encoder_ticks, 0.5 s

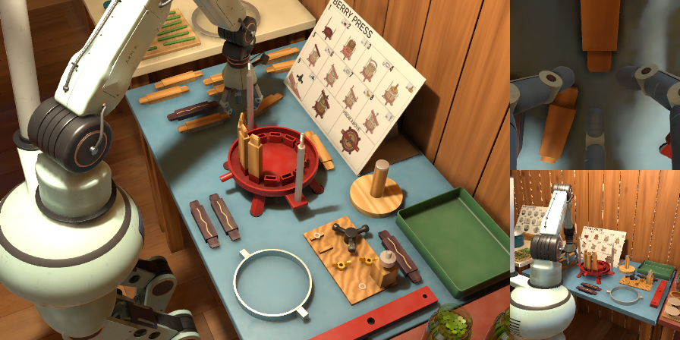R joints -27 38 101 -8 33 137, 426 236 51, 0 0 -100, -24 -97 0, 39, tips 0 -28 147, 24 14 147, -24 14 146. Torso joints 253. Base. Camera -53 -915 1136, 28 62 -73, 91 -42 -1
1736,2477,3201,1961,2425,3609,39,0,-28,147,24,14,147,-24,14,146,253,0,0,2048

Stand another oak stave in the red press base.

1746,2527,3188,1956,2387,3605,39,0,-28,147,24,14,146,-24,14,146,253,0,0,2048
